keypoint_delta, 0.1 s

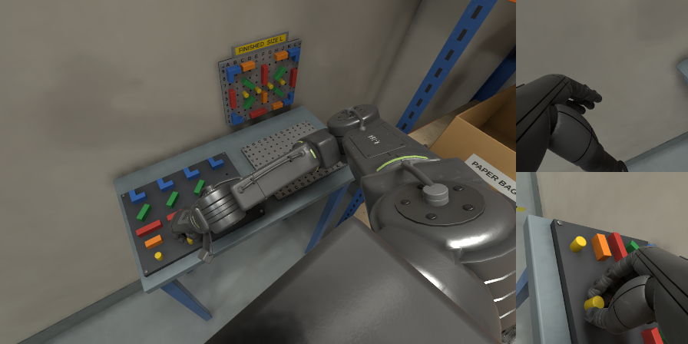R -162 568 228, 0 100 0, -97 0 25, 7, tips 12 28 104, 21 47 106, 5 48 105, -9 34 53, -17 33 48. L -426 271 107, 0 100 0, 62 0 -78, 81, tips 13 10 103, 18 -89 104, 3 -90 105, -11 -90 102, -24 -88 86. Base. Head -38 53. Camera 1480, 0 80 60, 100 0 0

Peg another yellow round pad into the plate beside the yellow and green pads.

R500488502493499499507499495t501513495i498491496m500494497r500500498l501500498 L500500500500500500500500500 B500500500
